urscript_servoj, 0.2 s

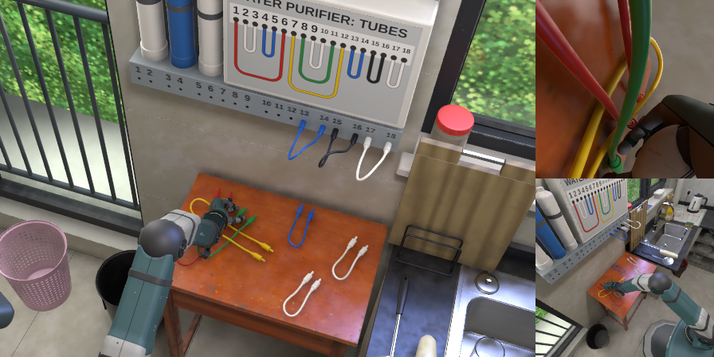R joints -5 49 97 -27 -67, 756 40 12, 63 -50 -60, 60 80 -3, 14, tips 15 26 124, 15 67 125, 6 44 75. Torso joints 513. Base. Camera -333 -455 1649, 59 22 -78, 40 -91 4
servoj([-0.0931, 0.8625, 1.7008, -0.4751, -1.1775])
rq_move(218)
set_thumb([0.015, 0.026, 0.124])
set_index([0.015, 0.067, 0.125])
set_middle([0.006, 0.044, 0.075])
set_torso([0.513])
set_base([0.000, 0.000, 0.0000])

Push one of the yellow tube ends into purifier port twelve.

servoj([-0.0923, 0.8644, 1.7006, -0.4756, -1.1779])
set_thumb([0.015, 0.027, 0.124])
set_base([0.000, 0.000, -0.0001])
